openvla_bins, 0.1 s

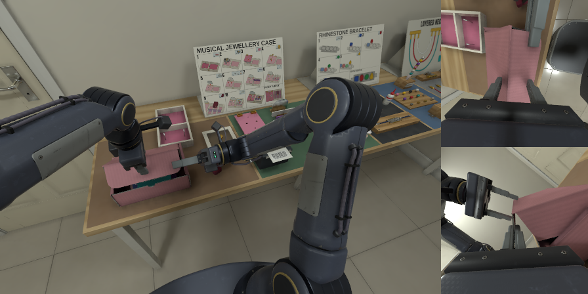R -128 51 575, -95 22 -21, -19 11 98, 2. L -217 38 550, -8 47 88, 29 85 -43, 54. Base. Camera 1418, 0 -68 -74

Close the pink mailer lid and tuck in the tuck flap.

128 128 128 128 128 128 0 128 128 129 128 128 128 125 128 128 128
